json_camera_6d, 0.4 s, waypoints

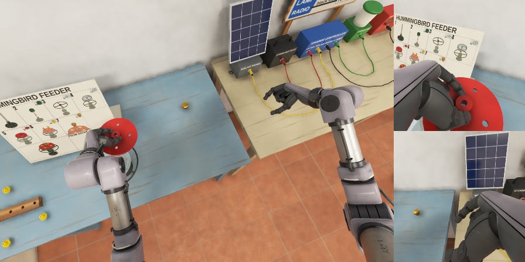R 275 -98 711, -60 45 66, -15 -88 46, 32, tips 15 14 125, 23 78 126, 5 44 74, -11 40 66, -27 38 59. L -298 17 691, 37 -15 92, 85 45 -27, 13, tips 15 -26 125, 22 -64 126, 5 -45 62, -12 -42 56, -28 -39 51. Base. Camera 855, 0 -36 -93
{"right": {"position": [0.275, -0.098, 0.711], "rotation": [-0.787, -0.176, -0.591, -0.147, -0.877, 0.457], "gripper": 0.032, "thumb": [0.015, 0.014, 0.125], "index": [0.023, 0.078, 0.126], "middle": [0.005, 0.044, 0.074], "ring": [-0.011, 0.040, 0.066], "little": [-0.027, 0.038, 0.059]}, "left": {"position": [-0.298, 0.017, 0.691], "rotation": [0.376, -0.878, -0.296, 0.850, 0.454, -0.268], "gripper": 0.013, "thumb": [0.015, -0.026, 0.125], "index": [0.022, -0.064, 0.126], "middle": [0.005, -0.045, 0.062], "ring": [-0.012, -0.042, 0.056], "little": [-0.028, -0.039, 0.051]}, "base": [0.000, 0.000, 0.000]}

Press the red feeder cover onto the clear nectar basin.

{"right": {"position": [0.274, -0.098, 0.711], "rotation": [-0.787, -0.176, -0.591, -0.146, -0.878, 0.457], "gripper": 0.032, "thumb": [0.015, 0.013, 0.125], "index": [0.023, 0.078, 0.126], "middle": [0.005, 0.044, 0.074], "ring": [-0.012, 0.040, 0.065], "little": [-0.027, 0.038, 0.059]}, "left": {"position": [-0.331, 0.088, 0.664], "rotation": [0.267, -0.922, -0.280, 0.917, 0.332, -0.220], "gripper": 0.000, "thumb": [0.018, -0.042, 0.120], "index": [0.021, -0.048, 0.120], "middle": [0.005, -0.045, 0.063], "ring": [-0.012, -0.042, 0.056], "little": [-0.027, -0.039, 0.052]}, "base": [0.000, 0.000, 0.000]}
